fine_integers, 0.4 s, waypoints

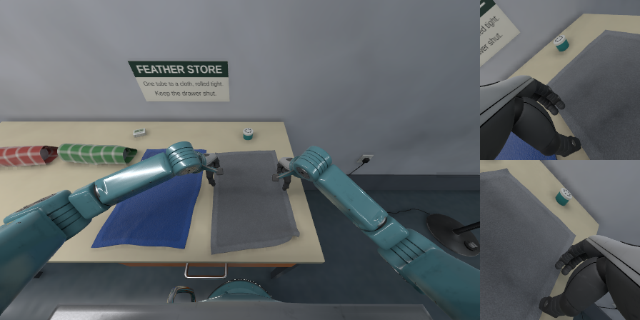R 487 -162 863, -8 -1 -100, 100 3 -8, 52, tips 15 13 124, 21 80 125, 4 80 125. L 498 97 874, -8 -12 -99, -99 8 7, 52, tips 15 -13 125, 21 -80 126, 4 -80 125. Base. Head 0 49. Camera 142 0 1373, 66 0 -75, 0 -100 0
48706,-16179,86260,-21452,-22162,949,5193,1517,1329,12431,2103,8025,12534,398,8019,12521,49774,9664,87411,20460,-21970,579,5174,1513,-1337,12479,2105,-7993,12561,378,-8030,12544,0,0,0,22,8512

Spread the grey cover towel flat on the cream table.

64539,-14782,85484,-21221,-22654,675,5187,1534,1287,12429,2098,8075,12530,402,8025,12517,63512,9837,85717,22304,-21252,-459,5213,1519,-1312,12478,2099,-8073,12557,382,-8036,12540,-1,1,0,27,8511
